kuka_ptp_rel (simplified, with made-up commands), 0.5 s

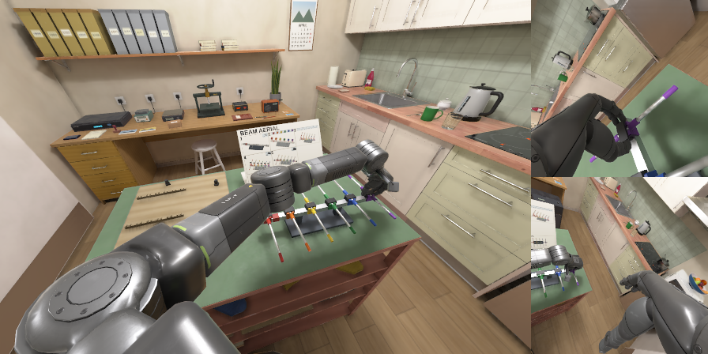R joints 130 28 -72 81 -92 109 -127, 446 -132 518, 0 0 -100, 100 0 0, 96, tips 15 -12 123, 21 106 124, 4 106 125, -13 107 122, -28 104 102. L joints 80 7 -68 44 58 -57 -6, 705 55 98, 14 18 -97, -79 61 0, 32, tips 14 -21 125, 24 -68 126, 7 -69 125, -10 -43 56, -22 -42 51. Torso joints 312. Base. Head 38 36. Camera 76 53 557, 62 50 -61, 62 -79 -2

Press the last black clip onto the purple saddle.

R: PTP_REL {A1 0.04, A2 0.07, A3 0.04, A4 0.15, A5 0.05, A6 0.04, A7 0.10}
L: PTP_REL {A1 -0.02, A2 0.10, A3 -0.02, A4 0.25, A5 -0.08, A6 -0.06, A7 0.16}
L: GRIP(52.6)
L: SET_thumb({thumb_x 0.2, thumb_y 8.2, thumb_z -0.2})
L: SET_index({index_x 0.2, index_y -12.3, index_z -0.7})
L: SET_middle({middle_x -0.9, middle_y -13.3, middle_z 0.5})
L: SET_ring({ring_x 0.4, ring_y 0.5, ring_z 4.5})
L: SET_little({little_x -0.5, little_y 0.7, little_z 3.6})
